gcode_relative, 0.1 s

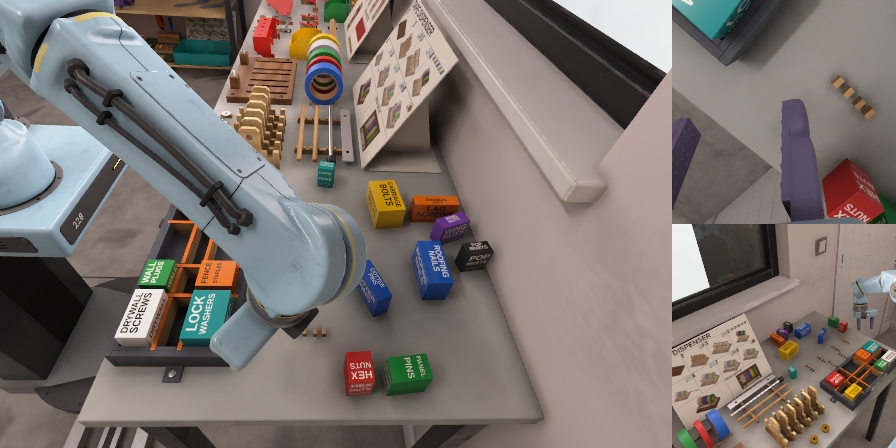R 568 -292 104, -27 21 -94, 58 81 1, 53. Base. Camera 630 -509 510, 5 69 -73, 100 -2 6

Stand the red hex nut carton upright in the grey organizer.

G91 G1 X27.0 Y-4.1 Z-1.4 A-2.0 B-3.9 C9.0 S53.2
